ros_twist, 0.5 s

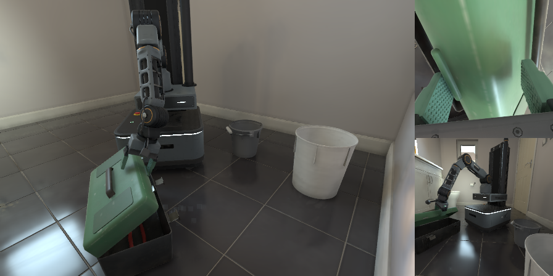R 565 -35 256, 14 -42 -90, 30 -85 44, 82. Camera 1211 162 637, -91 8 -41, 9 100 -2

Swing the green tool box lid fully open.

twist: {linear: {x: 0.038, y: -0.110, z: 0.085}, angular: {x: 0.60, y: 0.21, z: 0.00}}
gripper: {position: 0.081}
